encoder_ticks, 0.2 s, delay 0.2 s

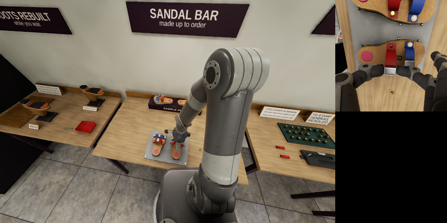R joints -1 22 11 142 -12 18 24, 382 74 923, 1 4 -100, 98 -18 0, 22, tips 0 -26 158, 30 96 176, 0 20 160, -30 94 176. Torso joints 836. Base. Camera 18 156 1701, 65 -1 -76, -1 -100 0
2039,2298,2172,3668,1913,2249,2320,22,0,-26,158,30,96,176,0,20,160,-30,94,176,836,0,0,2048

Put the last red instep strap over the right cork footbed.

2027,2324,2159,3666,1912,2220,2335,8,0,-23,157,30,95,176,0,15,158,-30,94,176,836,0,0,2048
